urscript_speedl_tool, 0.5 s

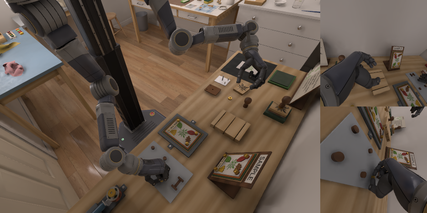R -67 676 165, 28 84 -47, 86 0 52, 2, tips 18 34 106, 19 58 108, 6 43 66, -9 40 58, -21 40 53. L 301 484 486, -55 60 -58, -72 0 69, 40, tips 15 -20 124, 24 -74 126, 7 -75 126, -10 -40 66, -22 -39 60. Base. Camera 1484, -9 77 63, 99 11 0

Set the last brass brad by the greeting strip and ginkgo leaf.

speedl(in_tool([0.053, 0.092, -0.115, 0.00, 0.00, 0.00]), a=5) # right
rq_move(254) # right
set_thumb([-0.002, -0.008, 0.004]) # right
set_index([-0.002, 0.008, 0.004]) # right
set_middle([0.000, 0.002, -0.002]) # right
set_ring([-0.002, 0.004, 0.001]) # right
set_little([-0.001, 0.004, -0.002]) # right
speedl(in_tool([0.000, 0.000, 0.000, 0.00, 0.00, 0.00]), a=5) # left
rq_move(149) # left
set_thumb([0.000, 0.000, 0.000]) # left
set_index([0.000, 0.000, 0.000]) # left
set_middle([0.000, 0.000, 0.000]) # left
set_ring([0.000, 0.000, 0.000]) # left
set_little([0.000, 0.000, 0.000]) # left
set_base([0.000, 0.000, 0.000])
